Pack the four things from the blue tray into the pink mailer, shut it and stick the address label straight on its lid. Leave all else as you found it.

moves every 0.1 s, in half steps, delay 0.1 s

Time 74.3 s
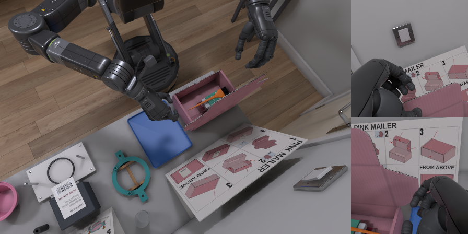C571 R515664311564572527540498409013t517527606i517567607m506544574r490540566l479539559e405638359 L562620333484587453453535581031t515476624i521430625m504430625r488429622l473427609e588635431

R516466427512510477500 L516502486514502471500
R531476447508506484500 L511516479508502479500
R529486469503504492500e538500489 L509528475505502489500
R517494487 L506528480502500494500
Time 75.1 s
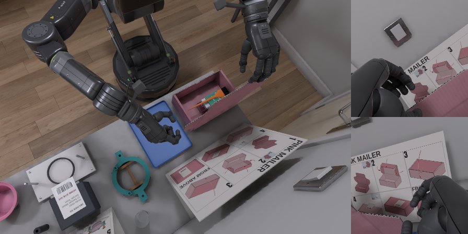C571 R518656294577558528534500406013t517527606i517567607m506544574r490540566l479539559e413641355 L566626326504593463463536586032t515477624i521430625m504430625r488429622l473427609e582632427

hold
hold
R502496504
R504496505 L500496507
R504494505 L500494507
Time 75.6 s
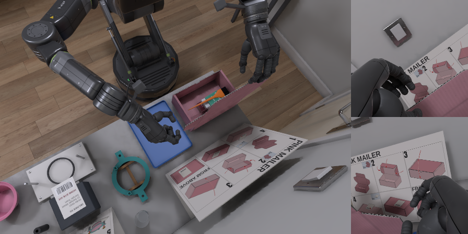C571 R518656294577558528534500406013t517527606i517567607m506544574r490540566l479539559e413641355 L566626326504593462463536585032t515477624i521430625m504430625r488429622l473427609e582632427

hold
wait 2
Rt500500501i500500501
Rt501495507i500506509m499500508
Rt501483516i500520517m498508529
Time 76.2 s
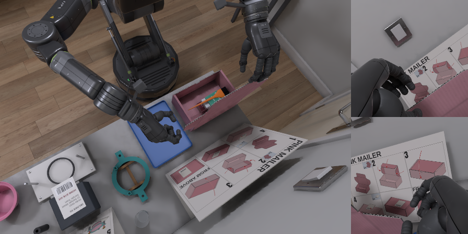C571 R518656294577558528534500406013t517527606i517567608m506544574r490540566l479539559e414641355 L566625326504593462463536585032t515477624i521430625m504430625r488429622l473427609e582632427

Rt502470517i504532515m499535546
Rt498468509i506527507m500560540
Rt498479501m501547521
Rt497490499i503507499m502528503
